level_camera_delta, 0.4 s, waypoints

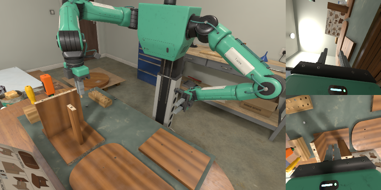R -247 339 552, 1 100 1, 76 0 -65, 6. L 210 468 639, -66 0 -75, -1 100 1, 40. Base. Camera 772, 3 53 85, 100 -6 0

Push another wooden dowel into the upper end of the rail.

R490475428499499500494 L500500500 B500500500
